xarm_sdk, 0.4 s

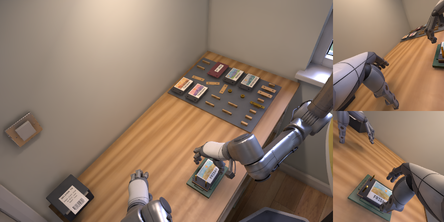R 421 -70 76, 2 -1 -100, 95 -31 2, 75, tips 11 5 134, 26 96 135, 7 97 136, -11 45 66. L 610 87 66, 5 -33 -94, -53 79 -31, 104, tips 9 10 133, 25 -112 135, 6 -113 135, -11 -113 131. Base. Camera 342 416 956, 28 -60 -75, -94 -33 -9
right.set_servo_cartesian([421.4, -69.6, 76.3, 178.6, 0.0, 72.0])
right.set_gripper_position(617)
right.move_thumb(11.2, 5.2, 133.9)
right.move_index(26.2, 96.3, 135.4)
right.move_middle(7.2, 97.1, 135.5)
right.move_ring(-11.3, 44.7, 66.1)
left.set_servo_cartesian([610.4, 86.9, 66.4, -161.8, -7.9, -148.4])
left.set_gripper_position(850)
left.move_thumb(8.8, 9.9, 133.1)
left.move_index(24.9, -112.4, 134.9)
left.move_middle(6.5, -112.6, 135.3)
left.move_ring(-11.3, -113.3, 131.3)
base.move(0.0, 0.0, 0.0)

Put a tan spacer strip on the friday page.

right.set_servo_cartesian([422.7, -144.5, 98.2, 178.6, 0.1, 72.0])
right.set_gripper_position(620)
right.move_thumb(10.6, 4.9, 133.8)
right.move_index(26.1, 95.9, 135.4)
right.move_middle(7.2, 97.5, 135.5)
right.move_ring(-10.8, 43.7, 70.5)
left.set_servo_cartesian([610.4, 86.9, 66.4, -161.8, -7.8, -148.4])
